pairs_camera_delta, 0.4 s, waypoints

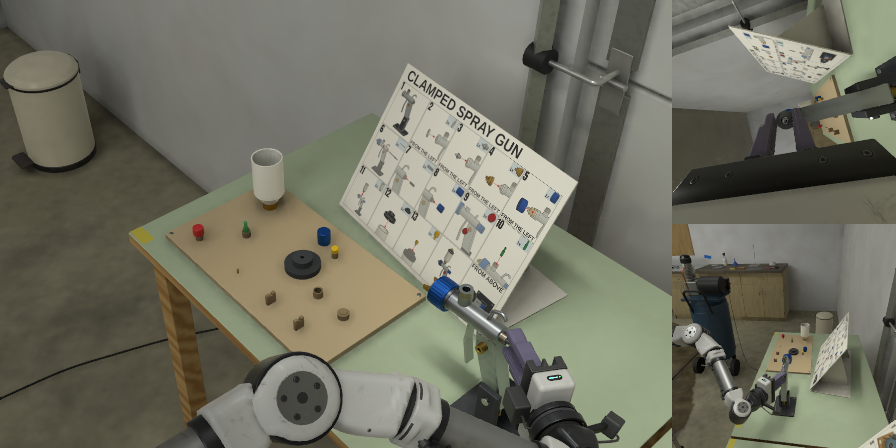R 238 163 1132, -20 -61 76, -4 78 62, 23. Base. Camera 1030, -1 -76 -65

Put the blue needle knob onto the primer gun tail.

position x=+8 y=+9 z=-11 rotation rx=-0.6 ry=+0.9 rz=-1.2 | base forward=+0 left=+0 turn_left=+0.0
